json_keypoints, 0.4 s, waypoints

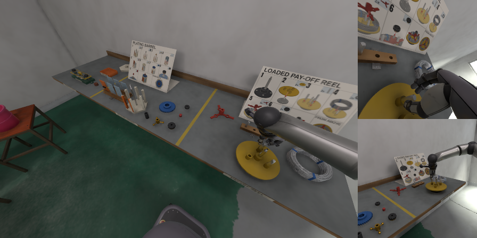R 537 -133 102, 0 0 -100, 56 -83 0, 24, tips 13 21 104, 20 57 105, 5 57 105, -8 34 55. Base. Head 32 48. Camera 118 40 548, 57 35 -74, 52 -85 0
{"arm": {"points": [536.8, -133.2, 222.1, 524.9, -115.2, 102.0, 549.4, -151.3, 102.1], "thumb": [12.8, 21.0, 104.1], "index": [20.2, 57.1, 105.5], "middle": [5.2, 57.3, 104.9], "ring": [-8.2, 33.7, 55.1]}, "base": [0.0, 0.0, 0.000], "head": [0.551, 0.836]}

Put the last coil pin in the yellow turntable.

{"arm": {"points": [594.1, -102.8, 239.6, 577.7, -89.3, 119.4, 611.5, -117.4, 119.7], "thumb": [12.2, 21.4, 104.1], "middle": [5.1, 56.7, 104.8], "ring": [-8.2, 33.4, 55.5]}}
